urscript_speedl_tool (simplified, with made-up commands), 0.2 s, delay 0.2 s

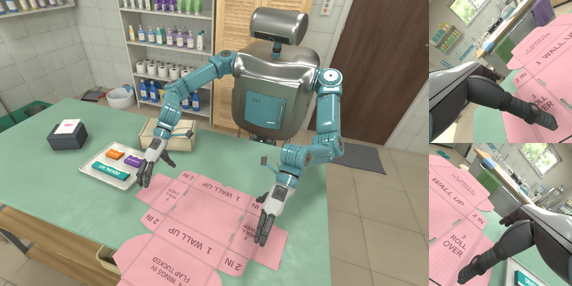R -192 594 543, -8 98 -17, -43 -19 -88, 96, tips 41 -31 112, 21 100 126, 4 106 125. L 166 595 355, -10 98 -18, 46 20 86, 96, tips 63 30 105, 21 -105 124, 4 -106 125. Base. Camera 1465, 2 63 78, 100 -3 0

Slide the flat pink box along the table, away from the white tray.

right: speedl(in_tool([0.007, 0.011, 0.095, -0.03, -0.02, 0.00]), a=5)
right: rq_move(0)
right: set_thumb([0.021, 0.001, -0.005])
right: set_index([0.000, 0.006, -0.006])
right: set_middle([0.000, 0.000, 0.000])
left: speedl(in_tool([-0.008, -0.012, 0.092, 0.00, 0.00, 0.00]), a=5)
left: rq_move(0)
left: set_thumb([0.000, 0.000, 0.000])
left: set_index([0.000, 0.000, 0.000])
left: set_middle([0.000, 0.000, 0.000])
set_base([0.000, 0.000, 0.00])
